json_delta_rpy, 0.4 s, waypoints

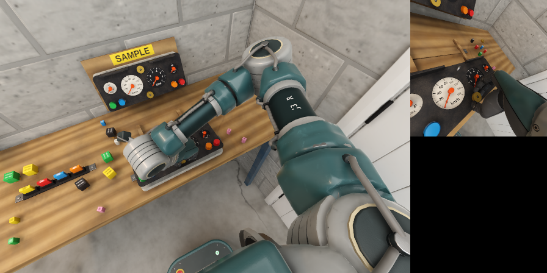R 398 -83 64, 0 -1 -100, 54 -84 0, 19, tips 15 30 124, 24 64 125, 6 64 126, -11 43 56, -22 42 50. Base. Camera 119 -34 588, 51 -24 -82, -43 -90 0

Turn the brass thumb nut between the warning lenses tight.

{"arm": {"position": {"x": 0.5, "y": -0.2, "z": 0.4}, "rotation": {"roll": 0.2, "pitch": 0.1, "yaw": 38.1}, "grip": 0.26, "thumb": {"thumb_x": -0.1, "thumb_y": -3.7, "thumb_z": 0.1}, "index": {"index_x": -0.1, "index_y": 3.3, "index_z": 0.1}, "middle": {"middle_x": -0.1, "middle_y": 3.9, "middle_z": 0.2}, "ring": {"ring_x": 0.2, "ring_y": -0.6, "ring_z": 0.3}, "little": {"little_x": 0.6, "little_y": -0.5, "little_z": 0.3}}, "base": {"forward": 0.0, "left": 0.1, "turn_left": 0.0}}
